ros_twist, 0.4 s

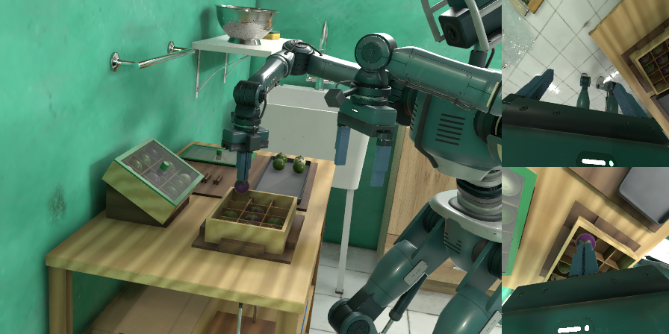R 510 -214 870, -1 0 -100, -98 -19 1, 2. L 476 223 1030, 0 0 -100, 0 -100 0, 110. Base. Camera 1053 1034 1318, -39 -87 -30, -92 38 9

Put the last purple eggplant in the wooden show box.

right_twist: {linear: {x: 0.007, y: 0.006, z: -0.096}, angular: {x: 0.00, y: 0.00, z: 0.00}}
right_gripper: {position: 0.000}
left_twist: {linear: {x: 0.000, y: 0.000, z: 0.000}, angular: {x: 0.00, y: 0.00, z: 0.00}}
left_gripper: {position: 0.110}
cmd_vel: {linear: {x: 0.000, y: 0.000}, angular: {z: 0.000}}
